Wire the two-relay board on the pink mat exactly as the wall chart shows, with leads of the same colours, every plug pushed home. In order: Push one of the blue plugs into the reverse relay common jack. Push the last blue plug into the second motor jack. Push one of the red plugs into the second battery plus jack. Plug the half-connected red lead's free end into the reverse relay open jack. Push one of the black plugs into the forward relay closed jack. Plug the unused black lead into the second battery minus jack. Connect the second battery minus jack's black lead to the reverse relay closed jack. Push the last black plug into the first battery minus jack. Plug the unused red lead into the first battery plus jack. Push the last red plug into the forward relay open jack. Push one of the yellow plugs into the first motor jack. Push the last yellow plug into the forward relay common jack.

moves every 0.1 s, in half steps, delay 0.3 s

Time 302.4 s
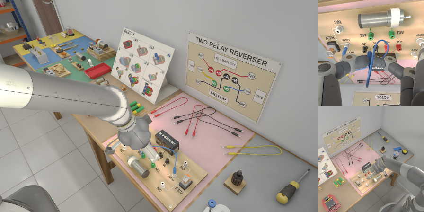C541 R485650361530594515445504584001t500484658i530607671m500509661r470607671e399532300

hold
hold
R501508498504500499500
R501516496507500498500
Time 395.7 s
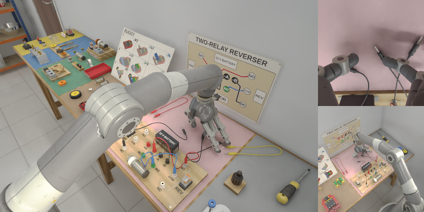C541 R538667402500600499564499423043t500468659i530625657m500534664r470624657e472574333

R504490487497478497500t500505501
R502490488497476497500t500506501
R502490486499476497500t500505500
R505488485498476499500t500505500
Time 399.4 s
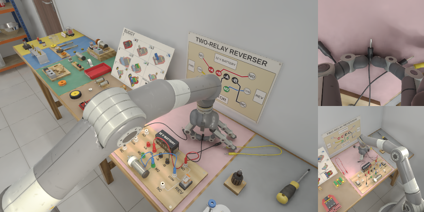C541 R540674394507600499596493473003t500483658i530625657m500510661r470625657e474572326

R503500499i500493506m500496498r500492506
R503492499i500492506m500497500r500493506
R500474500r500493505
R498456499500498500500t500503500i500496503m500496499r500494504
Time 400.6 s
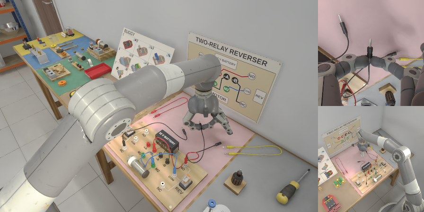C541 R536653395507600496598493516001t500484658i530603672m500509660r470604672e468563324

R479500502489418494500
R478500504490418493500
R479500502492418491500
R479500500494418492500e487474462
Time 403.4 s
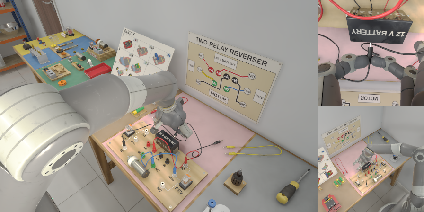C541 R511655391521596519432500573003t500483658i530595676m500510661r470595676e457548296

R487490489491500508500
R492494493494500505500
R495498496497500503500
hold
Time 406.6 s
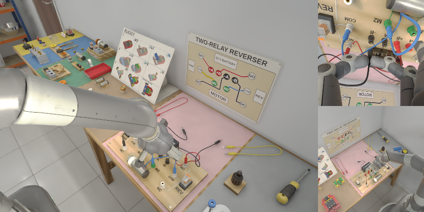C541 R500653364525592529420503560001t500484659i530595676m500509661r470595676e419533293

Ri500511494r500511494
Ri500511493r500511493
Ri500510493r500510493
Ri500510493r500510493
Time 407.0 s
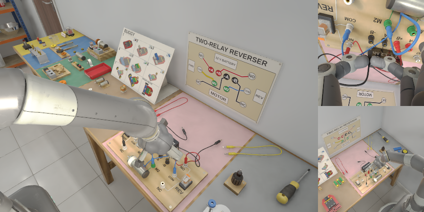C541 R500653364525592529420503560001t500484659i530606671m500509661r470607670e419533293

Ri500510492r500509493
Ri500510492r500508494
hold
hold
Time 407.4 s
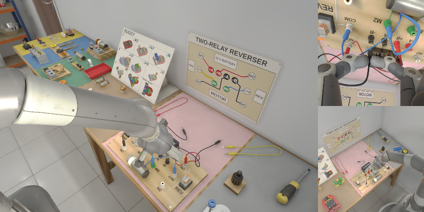C541 R500653364525592529420503560001t500484659i530619662m500509661r470619662e419533293

hold
R500504500
R500512500
R500518500501500498500
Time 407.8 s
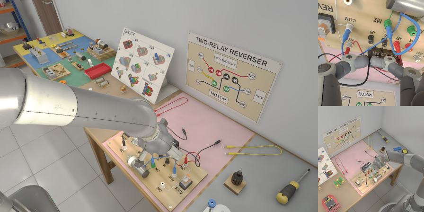C541 R500653364525592529420503560001t500484659i530626656m500509661r470624657e419533293

R500520500
R498520499
R500518500
R500514500
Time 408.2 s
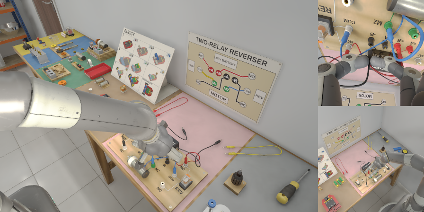C541 R500656364526592529420503560001t500484659i530626656m500509661r470624657e422533292

R499510497
R499508497
hold
hold
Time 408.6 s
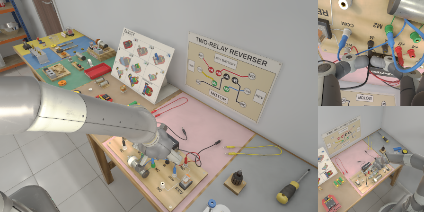C541 R500659364526592529420504560001t500484659i530626656m500509661r470624657e425534291

R500502500t500500499i500499501m500500497r500501499
Rt500496499m500511498
Rt500495499m500512498
hold
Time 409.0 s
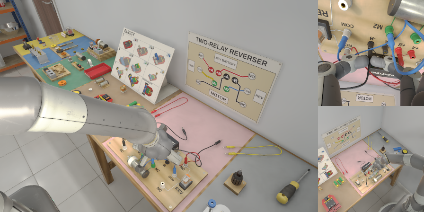C541 R500659364526592529420504560001t500484659i530626656m500509661r470624657e425534291

Rt500497500m500502501
Rt500498500
Rm500498501
hold
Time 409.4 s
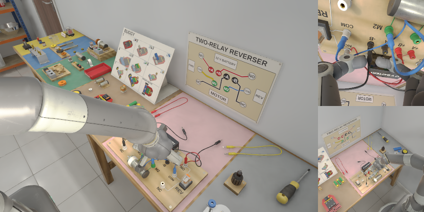C541 R499659364526592529420504560016t500480657i530625657m500520659r470625657e425534291

R500498500t500499501
R500498500499500502500
R502498501496500507500t500500501
R505496504485500514500
R506492506477500520500t500501501
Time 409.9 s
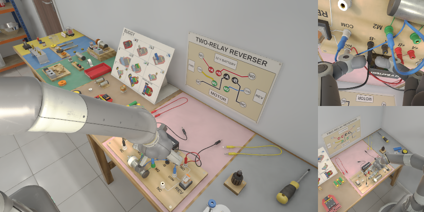C541 R499659364525592529420503560016t500479658i530625657m500518660r470625657e425534291

R508492507471502525500
R508494507468502528500t500501500
R508496507472502523500
R505498504481500515500
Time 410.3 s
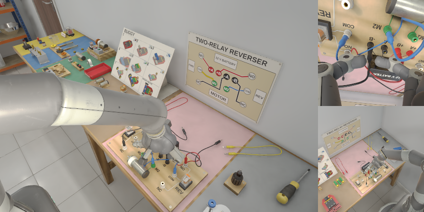C541 R500657364512598515420501560015t500479658i530625657m500518660r470625657e436537292

hold
R500498500497500501500
hold
hold
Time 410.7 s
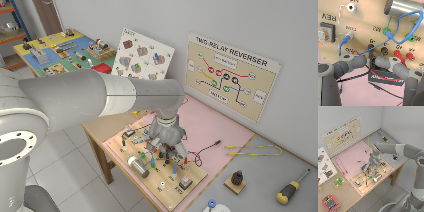C541 R501657365500600500420500560015t500480658i530625657m500518660r470625657e447542296

Rt500504500m500496500
R499500502t500505500m500495500
Rt500505500m500495500
Rt500504500m500495500
Rt500504500m500495500
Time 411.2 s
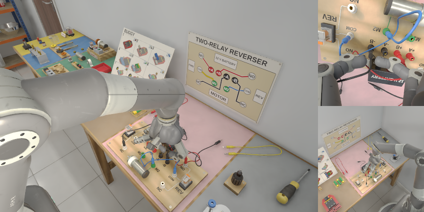C541 R501657365500600500420500560009t500482658i530625657m500515660r470625657e447542296

Rt500504500m500495500
Rt500504499m500495500
R502498501t500505499m500500499
Rt500503497i500499501m500494496r500499501
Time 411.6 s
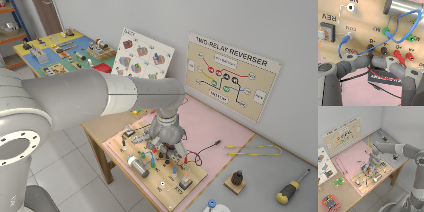C541 R501657365500600500420500560001t500486659i530625657m500510660r470625657e447542296

Rt500503497i500498502m500493496r500497503
Ri500497502
R498500499i500497502
R498502499i500498501r500498501
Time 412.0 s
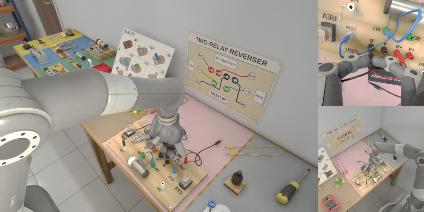C541 R501657365500600500420500560000t500488658i530624657m500510661r470625657e447542296

R498506499i500497502
R498510499r500499501
R499516497i500498502r500498502
R499522497
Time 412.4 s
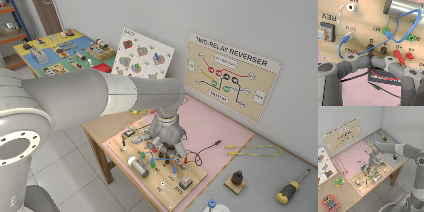C541 R501657365500600500420500560000t500487658i530620660m500509660r470621660e447542296

R499524497r500499501
R500522500
R498514499
R498510499
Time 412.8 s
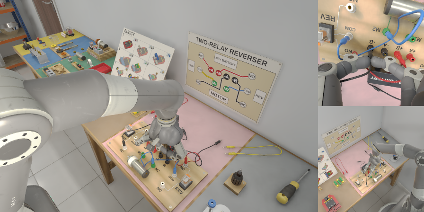C541 R501659365500600500420500560000t500487657i530618662m500509659r470619662e448542296

R498504499t500504500i500499501m500492498
R498500499
Ri500498502m500493498
Ri500499501m500494498
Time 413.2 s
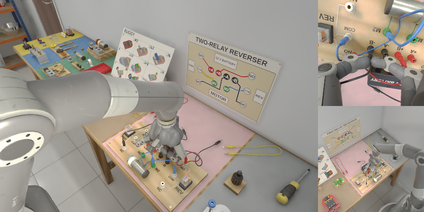C541 R501659365500600500420500560000t500487656i530618663m500509659r470620661e448542296

hold
Ri500502498r500501499
hold
R498502499i500501499
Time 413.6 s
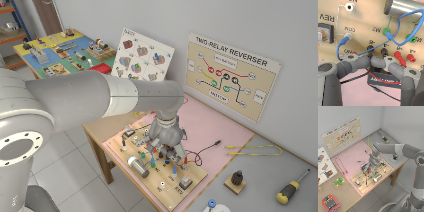C541 R501659365500600500420500560000t500487657i530617664m500509660r470620661e448542296

R498498499i500499501r500501499
R500496500i500498502r500501499
R500494500i500497502r500501499
Ri500498501m500494497r500501499
Ri500498501r500501499
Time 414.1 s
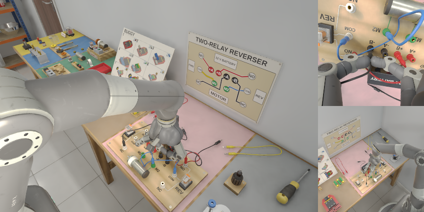C541 R501658365500600500420500560000t500487658i530618663m500509660r470618663e448542296

Ri500495503r500500499
Ri500494504r500500499
Ri500493505r500500499
Ri500493504r500501499
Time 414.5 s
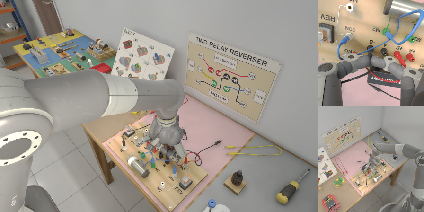C541 R501658365500600500420500560000t500487658i530614665m500509661r470615665e447542296

R498496499t500503498i500494504
Ri500495503r500503498
Rm500495497
R500496500
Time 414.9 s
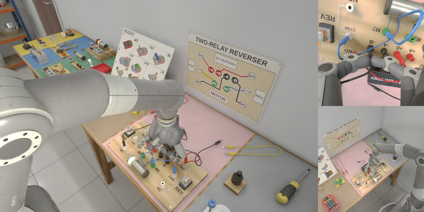C541 R501658365500600500420500560000t500487658i530605671m500509661r470608670e447542296

Ri500500499
Rr500503498
Rt500502498i500503498m500496497r500504497
Rt500498499i500510494m500502498r500505496
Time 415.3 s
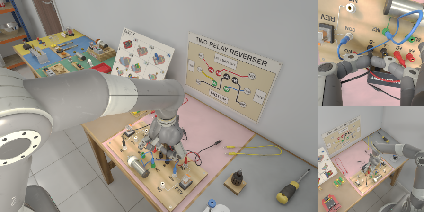C541 R501658365500600500420500560000t500487658i530602673m500509661r470610669e447542296

Rt500493499i500517489m500509499r500509493
Rt500492499m500511499
Rt500493500i500511492
Ri500507494r500505496
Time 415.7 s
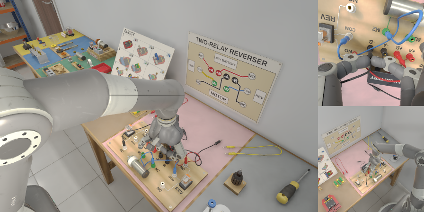C541 R501658365500600500420500560002t500485659i530609669m500510660r470613667e447542296

Ri500505496r500505495
Rr500504496
Rr500504496
Rr500503497
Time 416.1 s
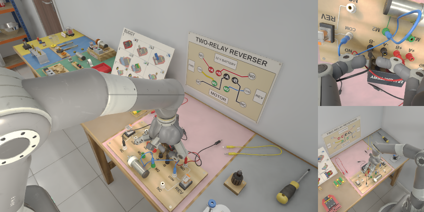C541 R501657365500600500420500560018t500478658i530623658m500520660r470621660e447542296

R500494500
R500486500
R500470500r500503497
R500448500
R500432500r500503497e473486492
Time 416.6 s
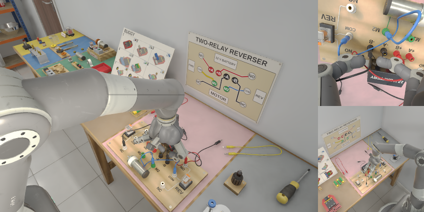C541 R501657365500600500420500560019t500477658i530625657m500520660r470620661e446542296

R500426500500504500500r500506495
R510436503499516502500
R518456508499536502500r500505496
R530480512499556502500r500503497
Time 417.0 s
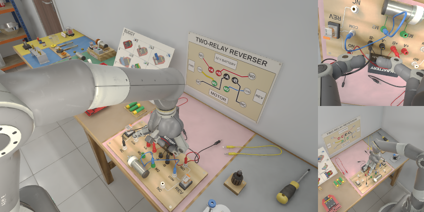C541 R501644365501600500420500560020t500477658i530625657m500520660r470618663e440538295

R538496514502574501500
R541502517502584501500
R543504518502586501500
R543506518502584501500
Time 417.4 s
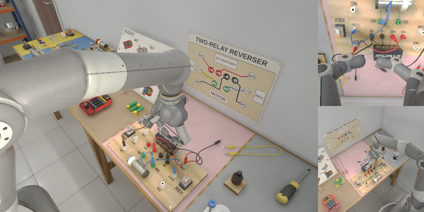C541 R507636367500600501451499587020t500477658i530625657m500520660r470624657e443540297

R543504518503584499500
R543504518503586499500e526516519
R543504518503586499500e526518519
R543504518501584498500e522518524
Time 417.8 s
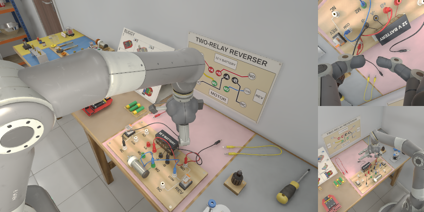C541 R515637371499600502507498600020t500477658i530625657m500520660r470625657e449543302

R542504520501584496500
R542504520501586496500
R543504518501586496500
R543502518501586496500
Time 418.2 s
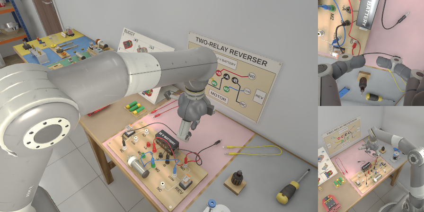C541 R526638376502600502573497569020t500477658i530625657m500520660r470625657e454547308

R543502518501586496500
R543508518501584498500
R543514518501580498500
R545528518501576496500e531538535
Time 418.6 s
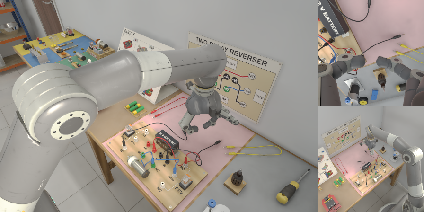C541 R536639379505600500600495509020t500477658i530625657m500520660r470625657e459552316

R544548520499570496500e535546534
R545564518499562497500
R543574518501556498500
R535564515501546498500
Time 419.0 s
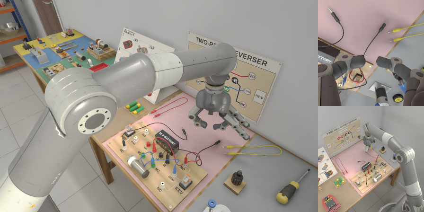C541 R545645383505600497588494452020t500477658i530625657m500520660r470625657e466562324

R524544512501532498500
R513524506501518498500
R506508500
hold
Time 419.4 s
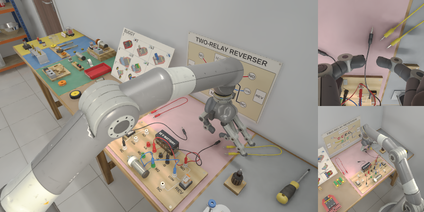C541 R552658386504600495567493426020t500477658i530625657m500520660r470625657e472573332

hold
hold
R498510499498500499500
R496524499499502497500
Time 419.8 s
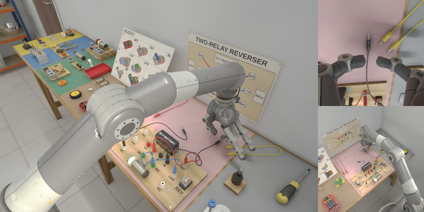C541 R554660387504600495563493423020t500477658i530625657m500520660r470625657e473574332

R496540499497502497500
R496548499497502497500
R496550499
R498540499498502499500
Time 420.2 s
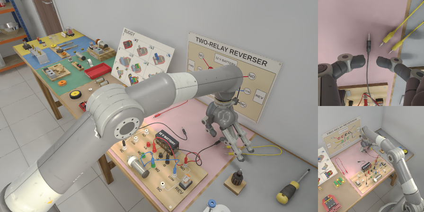C541 R553665386506600493562491422020t500477658i530625657m500520660r470625657e473574333

R501524498
R502512501
R500506500
hold
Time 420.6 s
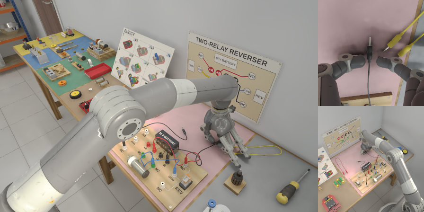C541 R553673387506599491561490422019t500478658i530625657m500520660r470625657e474577334

R501504498t500500501
hold
Rt500503501m500496500
Rt500504501
Rm500496501
Rt500504500m500496500
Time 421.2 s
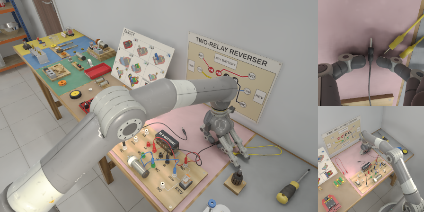C541 R553674387506599492561490422017t500479657i530625657m500520660r470625657e474577334

Rm500495500
Rt500503501m500495500
Rt500503501m500495500
Rt500499500m500499499r500499501
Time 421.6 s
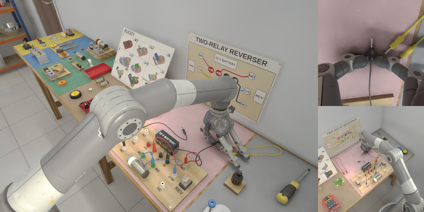C541 R552674387506599492561490422008t500482657i530625657m500514660r470625657e474577334

Rt500501499i500497502m500496497r500496504
Rt500503497i500493506m500494495r500493506
Ri500493506r500493506
R501498496t500504498i500492506m500494497r500492506
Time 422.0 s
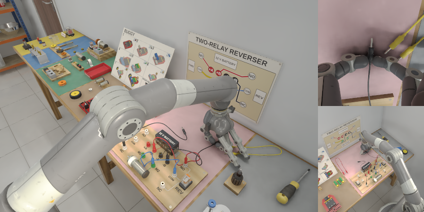C541 R553674387506599492561490422006t500482657i530624658m500512660r470624658e474577334

R501490498i500492506r500492506
R500474500i500492506r500492506
R499456502500498500500t500504499i500492505r500492505
R495440503500486500500i500492505r500492505
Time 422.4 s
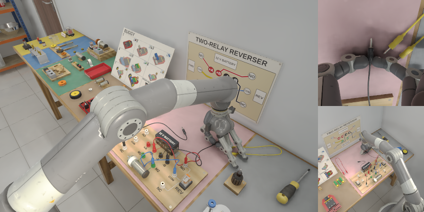C541 R553673386506599492561490422005t500483656i530614665m500512659r470614666e474577334

R484432503499472502500i500492505r500494504
R473430506496452505500i500492504m500493497r500493504
R465434510494434506500r500496502
R464452514493424508500e488478486
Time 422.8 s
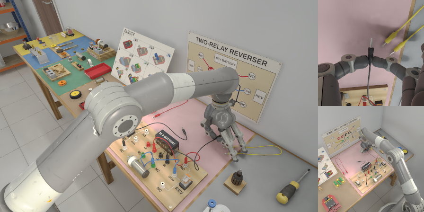C541 R550659387507599492573490432005t500484657i530604672m500512659r470604672e470572333

R467468513492420506500i500495502r500498501
R470486509492418506500
R470496509490418505500
R472502508489420503500
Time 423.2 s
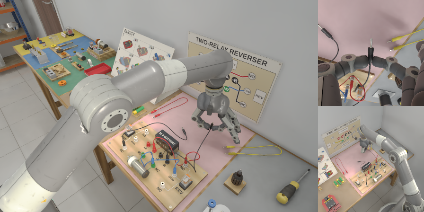C541 R544650389507599491597491477004t500484657i530598675m500512659r470601674e467566330

R472500508491420501500
R472500510492418500500
R472500508490418497500
R470500507490418497500e483474474
